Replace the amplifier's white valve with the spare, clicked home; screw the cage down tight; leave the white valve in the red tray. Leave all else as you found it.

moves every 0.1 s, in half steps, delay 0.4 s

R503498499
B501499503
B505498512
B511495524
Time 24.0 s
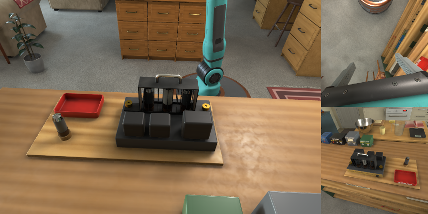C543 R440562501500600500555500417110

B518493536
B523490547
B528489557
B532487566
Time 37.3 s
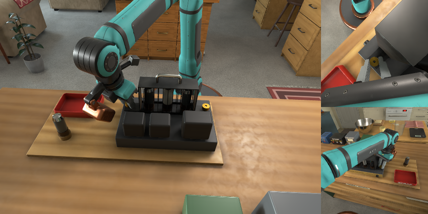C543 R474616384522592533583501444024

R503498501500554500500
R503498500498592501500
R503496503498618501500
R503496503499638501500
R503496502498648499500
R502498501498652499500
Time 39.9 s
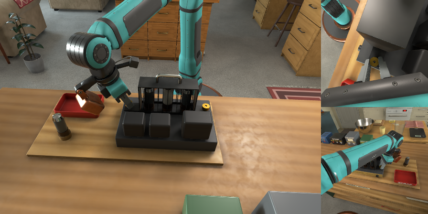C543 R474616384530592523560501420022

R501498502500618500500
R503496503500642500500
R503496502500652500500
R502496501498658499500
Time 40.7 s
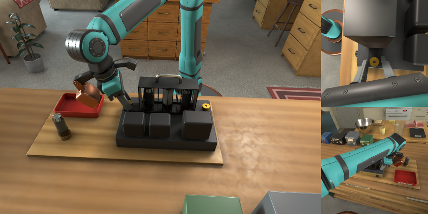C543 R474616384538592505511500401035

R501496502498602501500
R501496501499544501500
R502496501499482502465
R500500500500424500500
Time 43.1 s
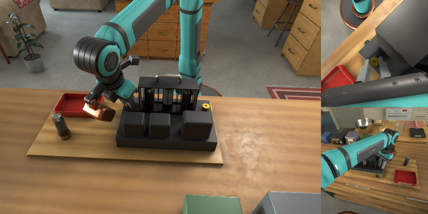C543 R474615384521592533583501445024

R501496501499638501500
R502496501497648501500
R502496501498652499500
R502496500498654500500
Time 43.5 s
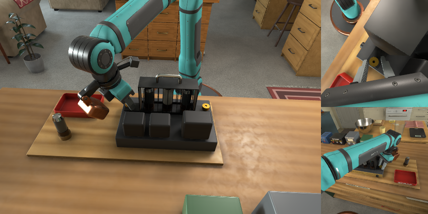C543 R474616383530592525562501422035

R502496500500652500500
R502496500500646500500
R502496499500628500500
R501498502498600501500
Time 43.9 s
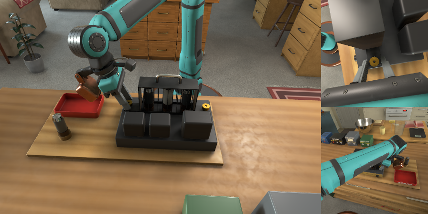C543 R474616383538592495487500401035

R501498501499542501500
R502498501500480500465
R500498500500420500500
R500498500500382500500
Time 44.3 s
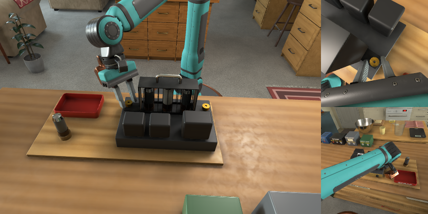C543 R474616383524592470421500439035

R503498502500358500500
R501498501500346500500
R501498502500342500500
R501500502499340498500
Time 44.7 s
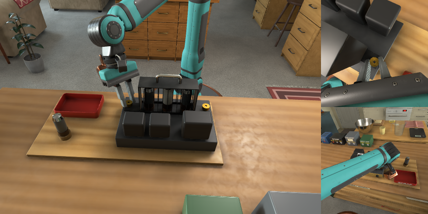C543 R474615383526592472427500432023

R502500502500344498500
R502500502500350498500
R502500501499370497500
R502500501499398497500
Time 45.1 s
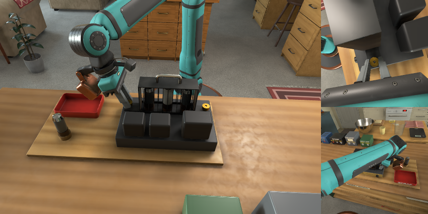C543 R474615383538592501501501400022

R501498501500456497500
R502498499499518498513
R503498500499578498500
R501498502499618498500
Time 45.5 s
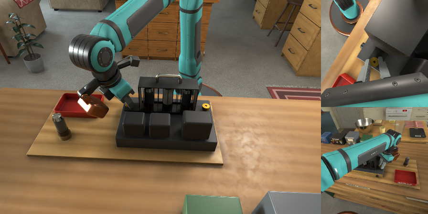C543 R474615384526592529572501431022

R501496501500640500500
R502496501500652500500
R503496499500656500500
R502496500498658500500
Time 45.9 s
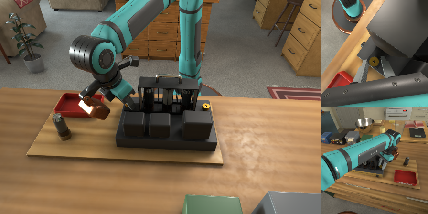C543 R474616383529592526566500425035

R502496500498656500500
R500498502498650500500
R503498501500632500500
R501498502500604500500
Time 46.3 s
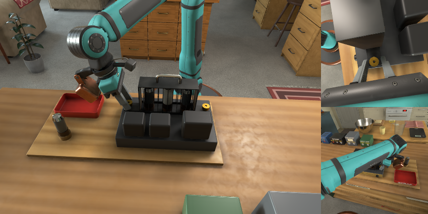C543 R474616383538592496489500401035

R501496501500544500500
R500496500499482502465
R500498500500422500500
R502500501500386500500
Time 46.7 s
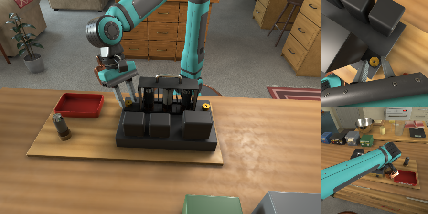C543 R474616383524592470421500438035

R503500502500362500500
R501500501500350500500
R503500501500346500500
R503500501499344498500
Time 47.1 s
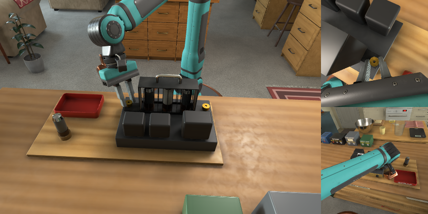C543 R474615383526592472426500432024

R502500502500348498500
R502500502500354498500
R502500501499372497500
R502500501499396497500
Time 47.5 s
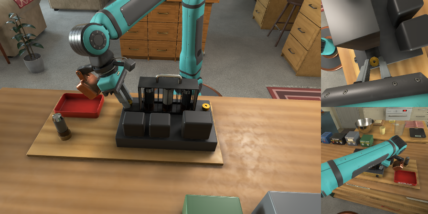C543 R474615383538592500498501400024

R502500501500432497500
hold
hold
hold
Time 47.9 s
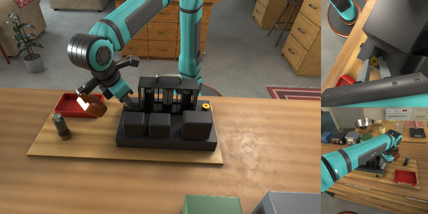C543 R474615384527592527569501427024

hold
R503500501500524500511
R503500501500554500500
R503500500498590501500
